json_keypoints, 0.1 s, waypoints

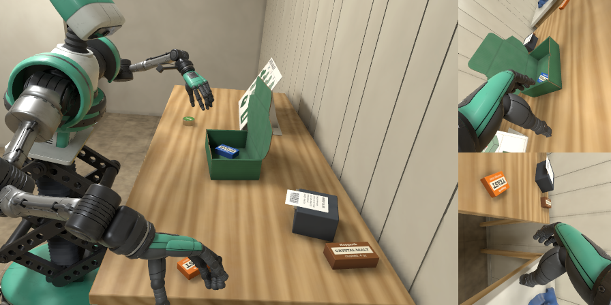R 441 -699 116, 36 -40 -84, 74 67 0, 80, tips 15 -1 124, 21 94 126, 4 94 125, -12 95 122, -28 96 107. L 468 213 142, 28 -10 -95, -40 89 -21, 95, tips 15 9 124, 21 -100 126, 4 -103 125, -12 -103 122, -27 -100 105. Base. Camera 425 -1103 589, 13 89 -44, 99 -10 9
{"right": {"points": [397.8, -651.4, 216.9, 403.6, -732.5, 115.5, 478.1, -665.8, 115.7], "thumb": [14.9, -1.1, 124.3], "index": [20.8, 93.9, 125.5], "middle": [4.2, 94.0, 125.3], "ring": [-12.5, 94.7, 121.8], "little": [-27.7, 95.7, 106.7]}, "left": {"points": [434.4, 225.3, 256.8, 445.5, 264.5, 130.2, 491.4, 161.9, 154.6], "thumb": [15.2, 8.5, 124.2], "index": [21.1, -100.3, 126.0], "middle": [3.8, -102.7, 125.4], "ring": [-12.3, -102.9, 121.8], "little": [-27.4, -99.5, 104.9]}, "base": [0.0, 0.0, 0.000]}

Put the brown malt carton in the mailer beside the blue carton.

{"right": {"points": [396.3, -651.8, 216.6, 402.2, -732.7, 115.0, 476.9, -666.4, 115.7], "thumb": [15.0, -0.5, 124.3], "index": [20.7, 93.5, 125.5], "middle": [4.3, 93.6, 125.2], "ring": [-12.5, 94.3, 121.7], "little": [-28.0, 95.3, 106.5]}, "left": {"points": [434.3, 223.2, 257.2, 444.7, 262.8, 130.6, 491.3, 160.6, 154.6], "thumb": [14.4, 8.9, 124.4], "index": [21.2, -102.5, 125.2], "middle": [3.9, -103.4, 125.3], "ring": [-12.2, -103.5, 121.7], "little": [-28.1, -102.3, 103.5]}, "base": [-19.6, -42.8, 0.107]}
